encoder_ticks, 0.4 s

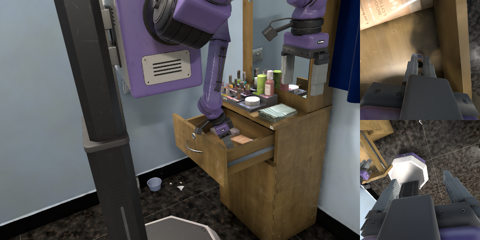R joints 154 47 26 135 -46 -70 77, 366 -214 919, 0 0 -100, 0 -100 0, 94. L joints 89 0 15 108 2 46 -41, 349 138 567, 33 -8 -94, -23 -97 0, 14. Torso joints 698. Base. Camera -116 -764 1159, 26 87 -41, 94 -33 -9
3797,2580,2344,3582,1522,1257,2923,94,3057,2051,2217,3272,2075,2572,1577,14,698,0,0,2048

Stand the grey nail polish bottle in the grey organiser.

3798,2580,2344,3582,1522,1257,2923,94,3099,2055,2221,3316,2080,2576,1577,0,698,0,0,2048
